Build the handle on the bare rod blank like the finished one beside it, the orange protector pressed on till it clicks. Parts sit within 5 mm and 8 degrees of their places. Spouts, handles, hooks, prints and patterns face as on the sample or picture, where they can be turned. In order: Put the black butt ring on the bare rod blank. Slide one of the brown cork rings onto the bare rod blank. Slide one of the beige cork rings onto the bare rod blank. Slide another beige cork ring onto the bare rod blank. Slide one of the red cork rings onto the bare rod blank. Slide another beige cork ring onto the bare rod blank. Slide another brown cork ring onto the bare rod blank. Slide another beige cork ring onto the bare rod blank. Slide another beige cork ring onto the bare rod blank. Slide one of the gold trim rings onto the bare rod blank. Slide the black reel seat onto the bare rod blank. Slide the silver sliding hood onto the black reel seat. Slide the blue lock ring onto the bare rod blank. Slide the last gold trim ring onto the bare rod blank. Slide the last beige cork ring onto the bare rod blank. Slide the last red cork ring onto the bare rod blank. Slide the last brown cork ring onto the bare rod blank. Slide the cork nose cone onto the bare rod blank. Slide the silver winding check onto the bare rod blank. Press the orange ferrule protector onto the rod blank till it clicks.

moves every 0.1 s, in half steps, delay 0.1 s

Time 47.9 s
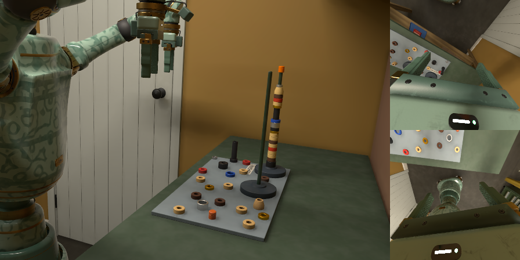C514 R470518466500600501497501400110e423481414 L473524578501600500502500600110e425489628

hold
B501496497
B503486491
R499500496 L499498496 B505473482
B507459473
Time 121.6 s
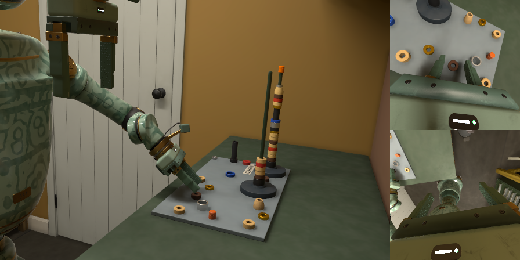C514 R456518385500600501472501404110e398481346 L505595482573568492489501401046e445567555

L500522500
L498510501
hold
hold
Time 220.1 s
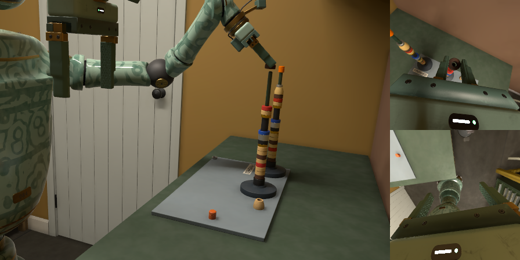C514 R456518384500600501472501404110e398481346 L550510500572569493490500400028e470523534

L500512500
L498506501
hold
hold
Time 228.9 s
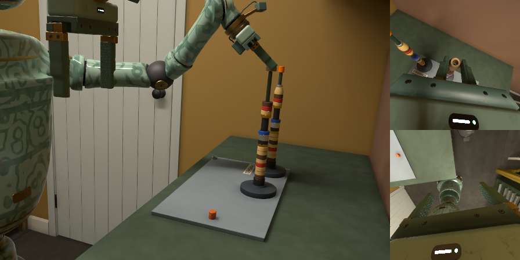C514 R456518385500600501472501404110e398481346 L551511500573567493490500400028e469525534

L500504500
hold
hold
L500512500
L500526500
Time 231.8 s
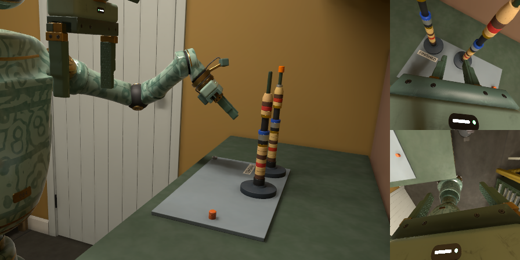C514 R456518385500600501472501404110e398481346 L529552521573568494491501400038e444548570

L473566586498494501500
L477564587500494500500
L480564591503494500500
L482564591500494500500
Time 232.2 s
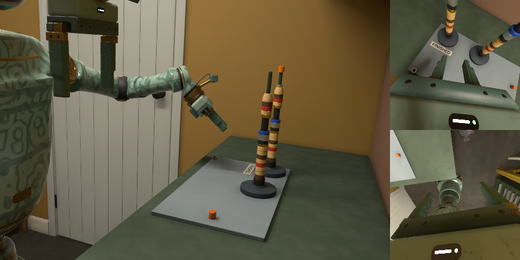C514 R456518385500600501472501404110e398481346 L524565538573568496494500400038e427541584

L486564585500494500500e479348515
L486562583500494500500e496396498
L487562587498494501500
L490560584498494501500
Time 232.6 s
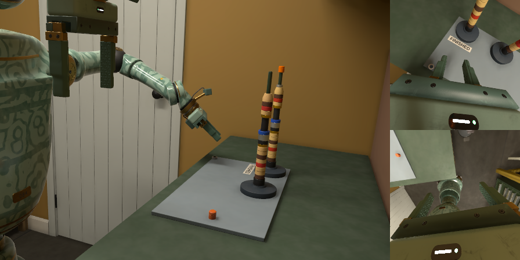C514 R456518384500600501472501404110e398481346 L521578556574567499498501400038e421516589

L493550566
L495538546500496500500
L497520524
hold
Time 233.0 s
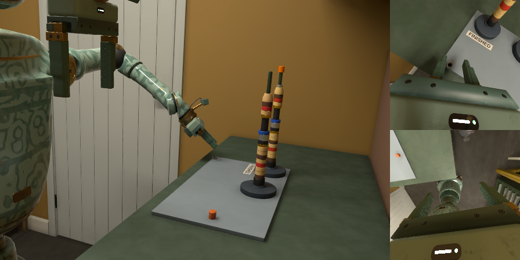C514 R456518385500600501472501404110e398481346 L520589570574568501501500400038e421515589

hold
L499500498
hold
hold
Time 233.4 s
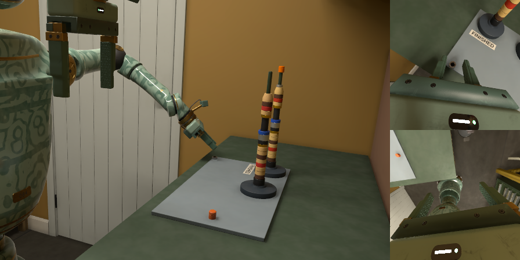C514 R456518385500600501472501404110e398481346 L520590571574568501502500400038e421515589

hold
L506510500
L511524501
L511536501
L507536499
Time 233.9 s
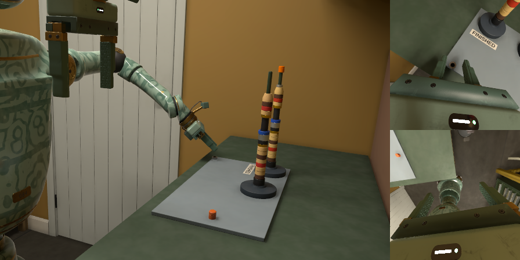C514 R456518384500600501472501404110e398481346 L521592571574568501502500400038e421519589

L503530500
L500522500
L500510500
hold
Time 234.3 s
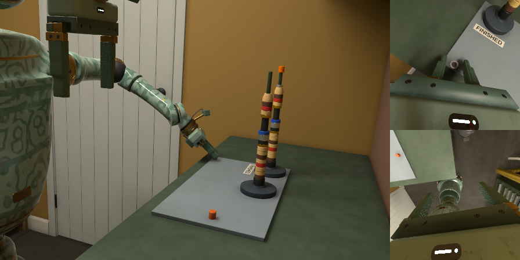C514 R456518385500600501472501404110e398481346 L522599571574568501502500400038e421528589

hold
L499500498500500500471
hold
hold
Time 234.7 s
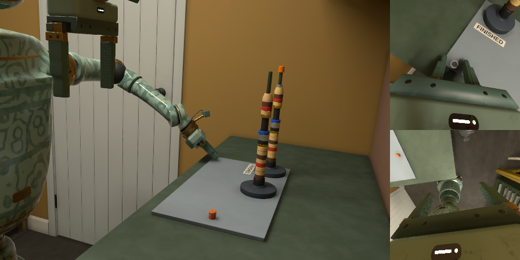C514 R456518385500600501472501404110e398481346 L522599571574568502502500400025e421528589

hold
L499494498
L501476492
L504454481
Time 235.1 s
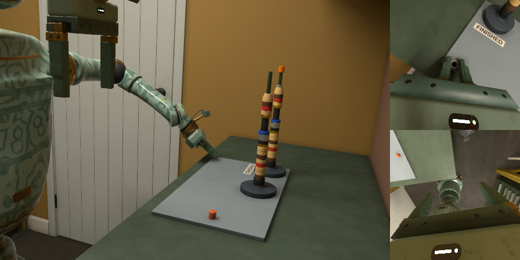C514 R456518385500600501472501404110e398481346 L522599571573568501502500400018e421528589

L509430464503502500500
L513416447501504502500
L515410437500504500500
L516410432
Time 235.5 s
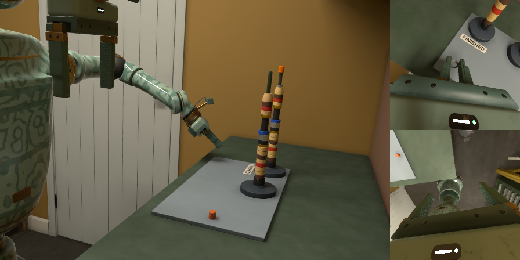C514 R456518385500600501472501404110e398481346 L524584562573568501500501400018e421524589

L517412430500504500500
L519414429500504500500
L519414429500504500500
L519412429500504500500
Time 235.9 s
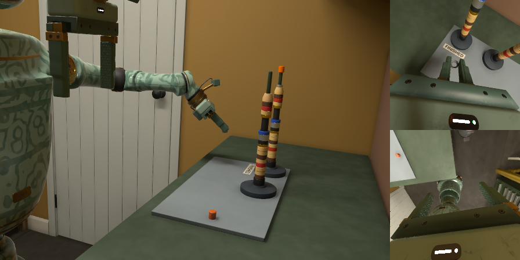C514 R456518385500600500472501404110e398481346 L528566548573568499498501400018e425535587

L519410426502504499500
L519412426502504499500
L519412426499504498500
L519412429499504498500
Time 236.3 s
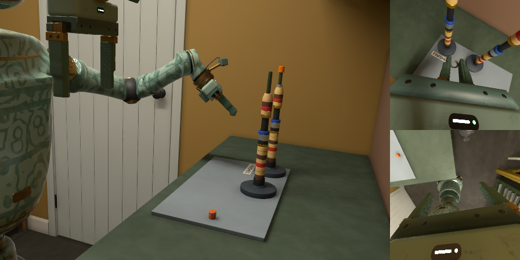C514 R456518385500600500472501404110e398481346 L532548533573568497495501400018e439544576

L519412429500504500500
L519412426502504499500
L519412426
L519412429499504498500
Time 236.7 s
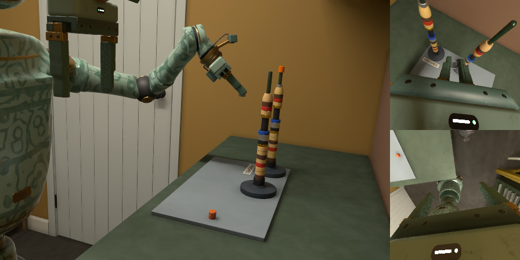C514 R456518385500600500472500404110e398481346 L536530518573568495493501400018e454540562

L517412430
L518418435500504500500
L516432450e531456437
L512450464e520470452
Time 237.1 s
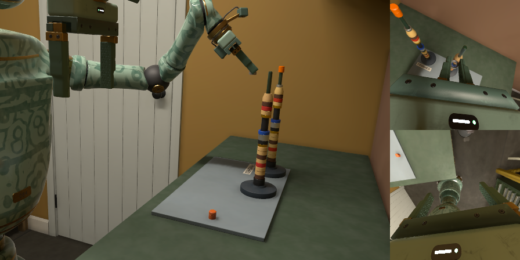C514 R456518384500600500472501404110e398481346 L540513504573568493490500400018e465529546

L506472482
hold
hold
hold
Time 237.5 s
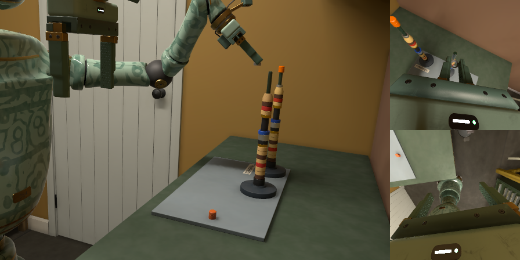C514 R456518385500600501472501404110e398481346 L541508501573568493490500400018e468524539

hold
L517500499
L537502497
L543506495
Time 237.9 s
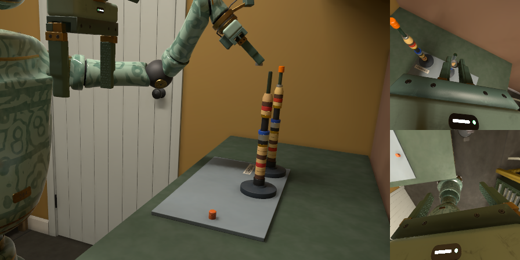C514 R456518385500600501472501404110e398481346 L543508501573568493490500400018e468524539

L539508496
L524510498
L510512499
L500514500
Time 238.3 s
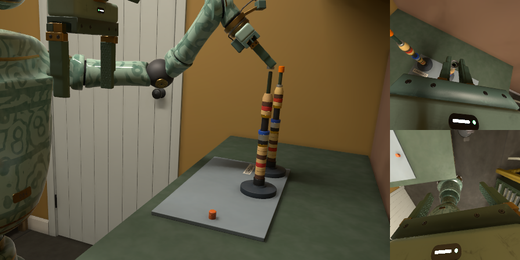C514 R456518384500600501472501404110e398481346 L551510500573568493490500400018e469523535

L498514501
hold
hold
hold
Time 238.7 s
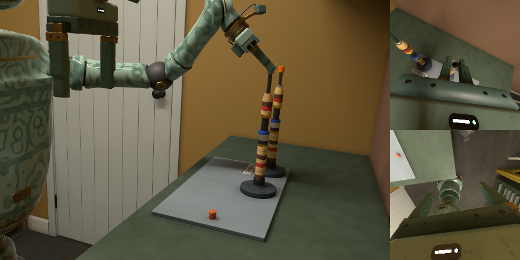C514 R456518384500600501472501404110e398481346 L551513500573568493490500400018e469525535

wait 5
L498506501
L498516501
L500530503
L500538503
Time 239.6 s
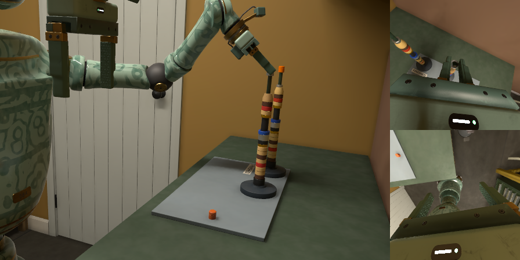C514 R456518384500600501472501404110e398481346 L551515500573568493490500400018e469526536

L498546501
L498548501
L500540503
L501528502
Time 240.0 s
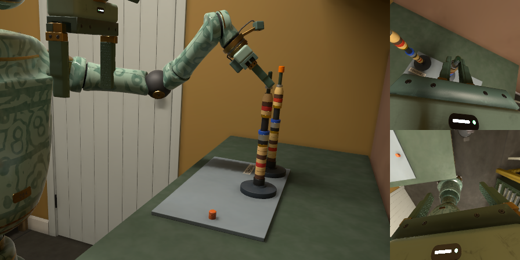C514 R456518384500600501472501404110e398481346 L551524500573568493490500400018e468532539

L500514500501500502500
hold
hold
L500500503498500501528
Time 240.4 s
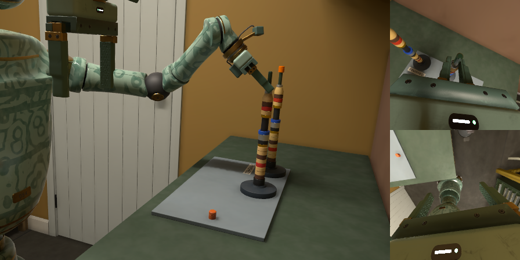C514 R456518384500600501472501404110e398481346 L551527500573568493490501400018e467534540

L500498503
hold
L494496500
L473502496
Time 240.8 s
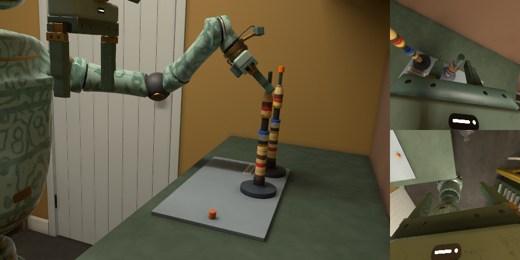C514 R457518385500600501472501404110e398481346 L551527500573568493490500400046e467534540

L452512493502500499490
L436534483501498502500
L429556471501496502500
L430572460
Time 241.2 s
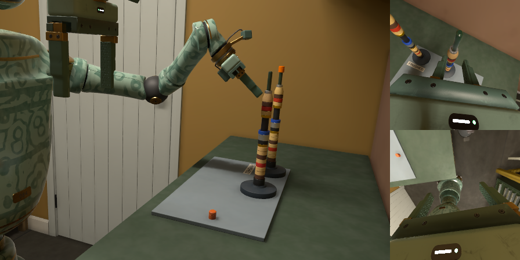C514 R456518385500600501472501404110e398481346 L541531498573568494491500400036e465537544

L437578454500498500500
L445580447e486550493
L448582442e489552483
L454582439
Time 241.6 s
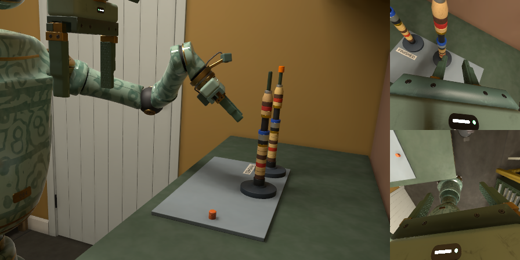C514 R456518385500600501472501404110e398481346 L529547488574568495493500400036e462547546

L457584437
L461584436
L466582435500502500500
L470580434
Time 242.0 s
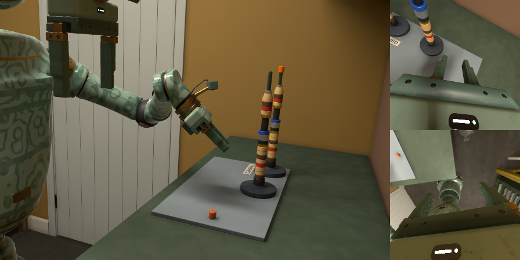C514 R456518385500600501472501404110e398481346 L520565474573568495493501400036e460557540

L472580432500502500500
L472582432500504500500
L476576437
L483562449
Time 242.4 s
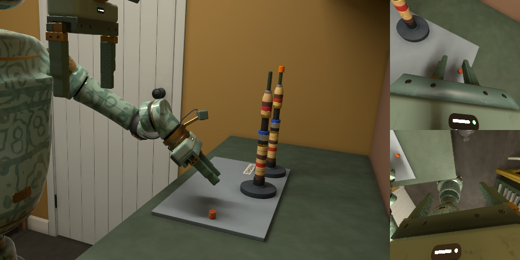C514 R456518384500600501472501404110e398481346 L515582460573568494491501400036e457565531

L489544465499502498500
L493524482
hold
hold
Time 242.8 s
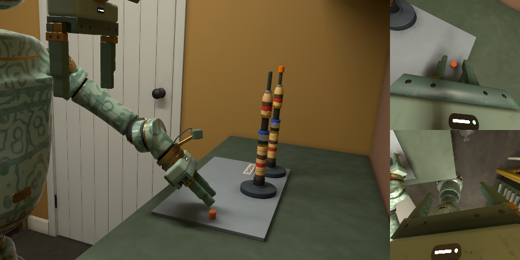C514 R456518385500600501472501404110e398481346 L513590454574567493490500401036e456569526

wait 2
L507510499
L512524498
L510534497
L504536499
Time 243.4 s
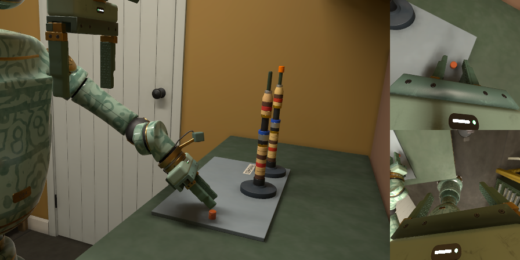C514 R456518385500600501472501404110e398481346 L514593454574567493490500401036e456569526

L503530500
L498522501
L498512501
hold
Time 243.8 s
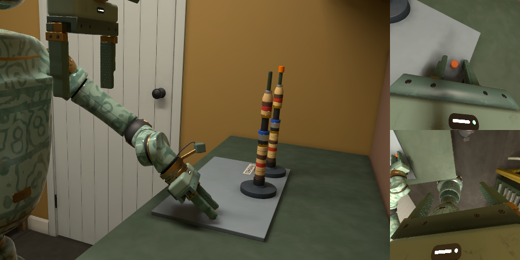C514 R456518385500600501472501404110e398481346 L515599453574567493490500401036e455571526

L500498500
L500498500500500500472
hold
hold
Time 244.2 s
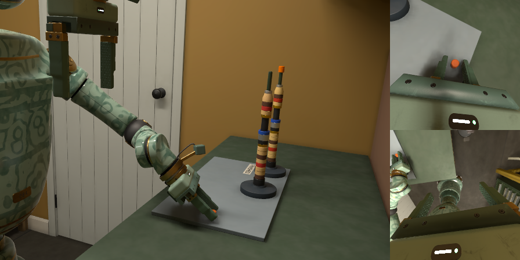C514 R456518384500600501472501404110e398481346 L515600453574567493490500401020e455571526

hold
L498494501
L502474506
L506452513
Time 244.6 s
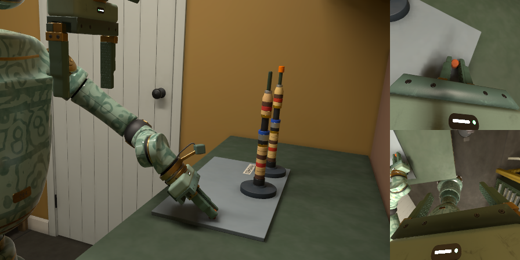C514 R456518384500600501472501404110e398481346 L515599454573567493490500401017e455571526

L513428528
L519410539
L526400549
L527400551
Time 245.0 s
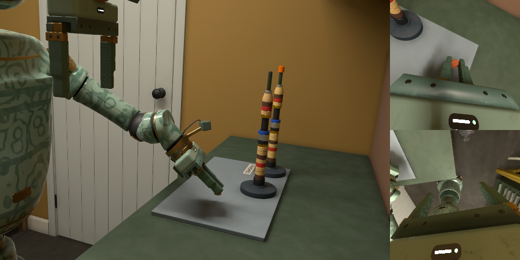C514 R456518385500600501472501404110e398481346 L518583460573567492489500401017e457566530

L528400552
L528402552
L528400555
L528400555
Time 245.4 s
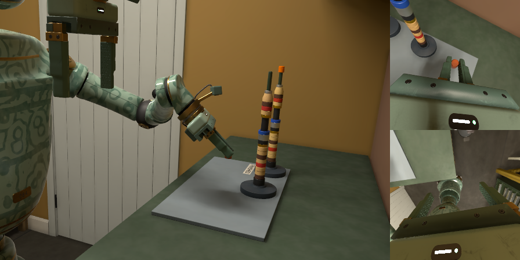C514 R456518384500600501472501404110e398481346 L524563471574567492490500401017e461557536

L528402555
L530404554e513452515
L530404554e512452511
L531402555e511448509
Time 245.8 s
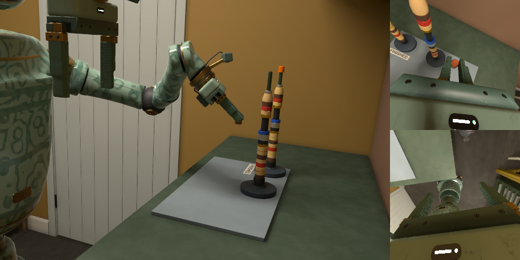C514 R456518385500600501472501404110e398481346 L530542482573568492490500401017e464546540

L530402554e509444508
L528402555e510444502
L530402554
L529408549
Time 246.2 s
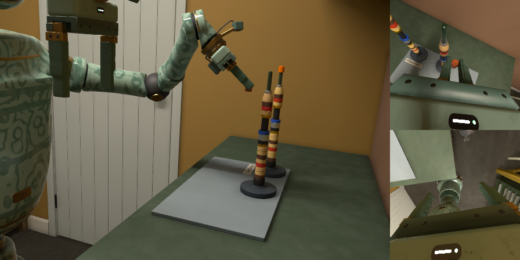C514 R456518385500600501472501404110e398481346 L537520495573568492490500401017e467532542

L525422539
L516444525
L508470512
hold
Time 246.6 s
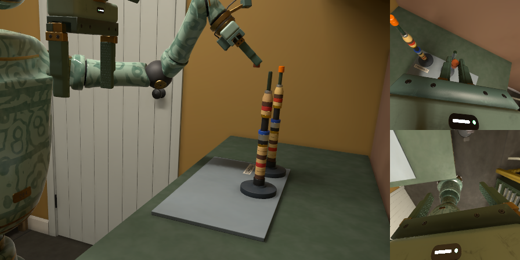C514 R456518385500600501472501404110e398481346 L541508501573568492490500401017e468525540

L500498500
hold
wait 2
L517500499
L536502496
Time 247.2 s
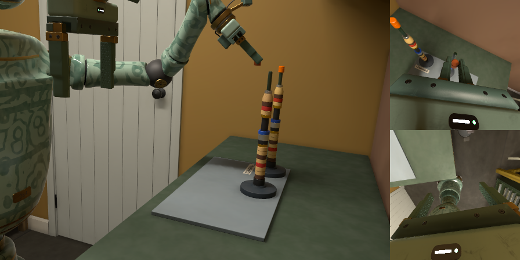C514 R456518385500600501472501404110e398481346 L541508501573568493490500401017e468524540

L543504495
L540508495
L524510498
L510514499
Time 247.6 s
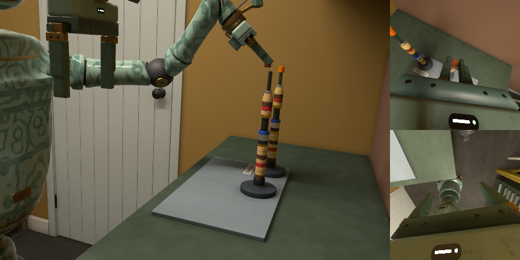C514 R457518384500600501472501404110e398481346 L549509500573568493490500401017e469523535

L500514500
L500514500
hold
hold
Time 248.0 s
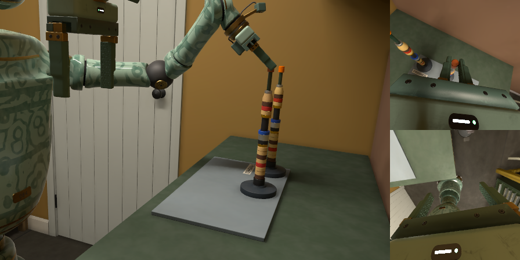C514 R456518385500600501472501404110e398481346 L551512500573567493490500401017e469524536

hold
L498508501
L501518502501500502500
L503524500501500504500
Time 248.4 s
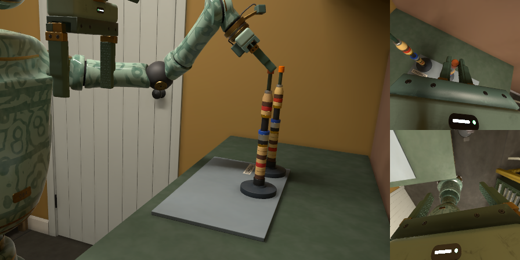C514 R456518384500600501472501404110e398481346 L551513500573568493490500401017e469525536

L506524500
L506524500500500506500
hold
L506524500
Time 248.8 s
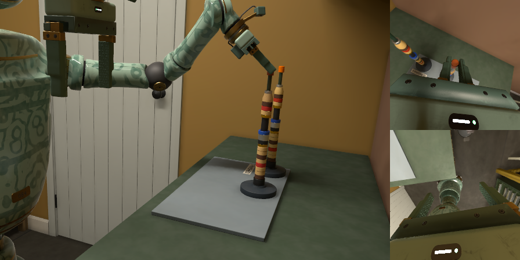C514 R456518384501600501472501404110e398481346 L551514500573568492490499401017e469526536

L506524500502500506500
hold
L508530501
L508534501501500507500
L510538499502500509500
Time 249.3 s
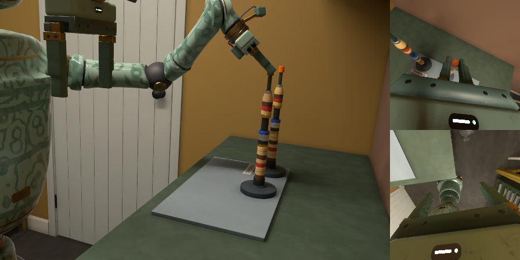C514 R456518384501600501472501404110e398481346 L551515500573568493490500401018e469526536

L511536501
hold
hold
hold
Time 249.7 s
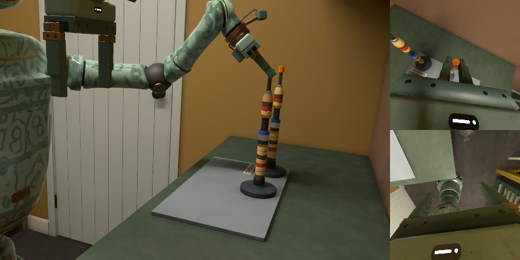C514 R456518384501600501472501404110e398481346 L551517500572569493490500401017e469527536

L504512502500500503500
L501500502500500500500
L501496502
L498494501
L497494500
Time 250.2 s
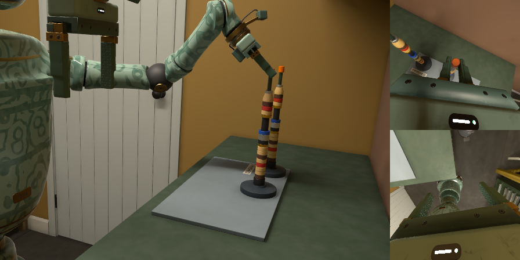C514 R457518385500600501472501404110e398481346 L551516500572569493490500401017e469527536

hold
hold
L498496501500500500533
hold
L498500501
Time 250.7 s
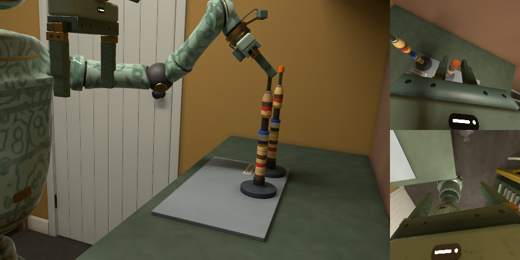C514 R456518385500600501472501404110e398481346 L551516500572569493490500401046e469526536

L496502501
L479498502
L454492505
L431484508
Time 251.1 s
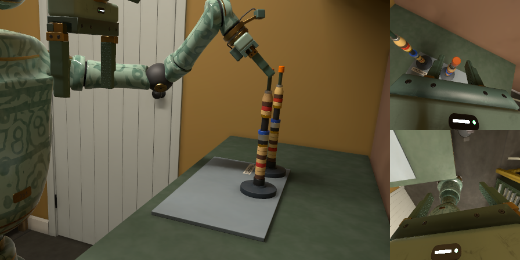C514 R457518384500600501472501404110e398481346 L548516500572569493490500401050e469527537

L415480511
L412476511
L417476510
L436480507
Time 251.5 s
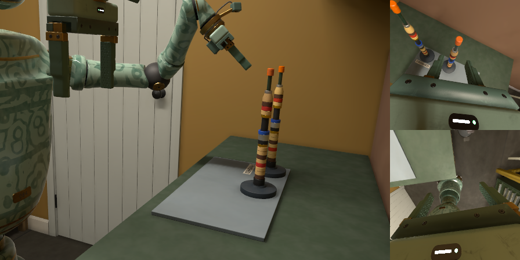C514 R456518385500600501472501404110e398481346 L532511502572569493490500400050e465527546

L456488503
L477492501
hold
L497500500
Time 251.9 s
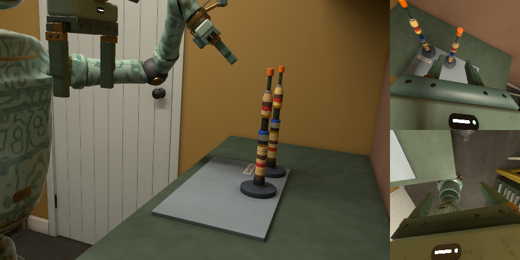C514 R456518385500600501472501404110e398481346 L524509503572569493490500400050e463523551

hold
hold
hold
hold
